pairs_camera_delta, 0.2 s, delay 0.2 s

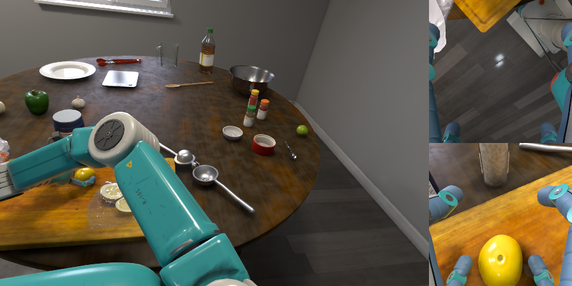R -377 58 719, 25 -10 96, 46 89 -3, 89, tips 0 -51 123, 51 0 123, 0 51 124, -51 0 123. L -497 10 360, -13 81 57, 96 -4 28, 126, tips 0 73 123, 73 0 123, 0 -73 123, -73 0 123. Camera 1487, 13 -81 -57

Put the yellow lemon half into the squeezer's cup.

R: position x=+0 y=+7 z=+7 grip=+1 thumb thumb_x=+0 thumb_y=+0 thumb_z=+0 index index_x=+0 index_y=+0 index_z=+0 middle middle_x=+0 middle_y=+0 middle_z=+0 ring ring_x=+1 ring_y=+0 ring_z=+0 | L: position x=+0 y=+0 z=+0
